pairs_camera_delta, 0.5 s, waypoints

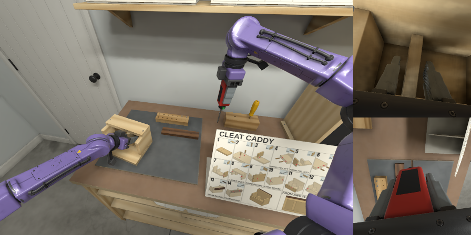R 187 -82 545, 0 73 68, 2 68 -73, 46. L -235 105 730, 30 -1 95, -92 -26 28, 40. Base. Head -15 43. Camera 656, 0 -73 -68

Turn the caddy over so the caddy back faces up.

R: position x=+0 y=+0 z=-2 grip=-10 | L: position x=+7 y=+0 z=+23 rotation rx=+0.1 ry=-0.1 rz=+0.0 | base forward=+0 left=+0 turn_left=+0.0
